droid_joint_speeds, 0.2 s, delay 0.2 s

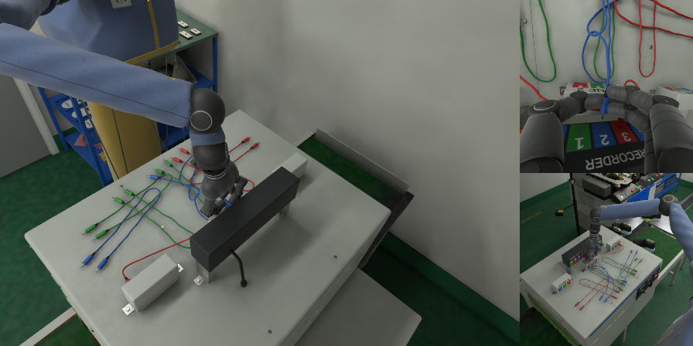R joints 104 37 -113 83 -68 25 43, 880 -241 99, -6 25 -97, -7 96 26, 4, tips 0 -16 159, 15 10 161, -15 12 161. Torso joints 933. Base. Camera 1302 -660 887, -41 54 -74, 73 68 9

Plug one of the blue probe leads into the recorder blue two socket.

[0.01, -0.11, -0.05, -0.18, -0.09, 0.14, -0.16, 1.00, 0.000, 0.000, 0.000, 0.000, 0.000, 0.000, 0.000, 0.000, 0.000, 0.000, 0.000, 0.000, 0.00]
